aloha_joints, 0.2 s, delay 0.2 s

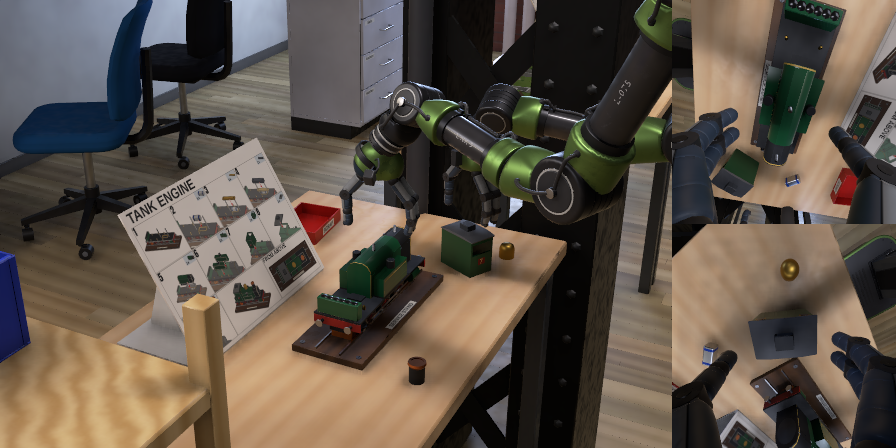R joints -6 0 98 -23 -65 -144, 525 -216 982, 0 0 -100, -89 45 0, 104, tips 0 -62 146, 12 59 147, -12 60 147. L joints -24 19 83 -22 -69 -146, 604 32 1037, -1 1 -100, 99 15 -1, 100, tips 0 59 145, 12 -58 147, -12 -57 147. Torso joints 830. Base. Camera -81 1423 1756, 44 -79 -42, -88 -48 -2
[-0.418, 0.324, 1.455, -0.387, -1.205, -2.543, 0.79, 0.000, 0.059, 0.145, 0.012, -0.058, 0.147, -0.012, -0.057, 0.147, -0.101, 0.002, 1.706, -0.399, -1.126, -2.506, 0.83, 0.000, -0.062, 0.146, 0.012, 0.059, 0.147, -0.012, 0.060, 0.147, 0.830, 0.000, 0.000, 0.000]

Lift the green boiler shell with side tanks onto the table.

[-0.404, 0.310, 1.398, -0.296, -1.071, -2.682, 0.79, 0.000, 0.059, 0.145, 0.012, -0.058, 0.146, -0.012, -0.058, 0.147, -0.101, 0.001, 1.706, -0.399, -1.126, -2.506, 0.83, 0.000, -0.062, 0.146, 0.012, 0.061, 0.146, -0.012, 0.061, 0.146, 0.830, 0.000, 0.000, 0.000]
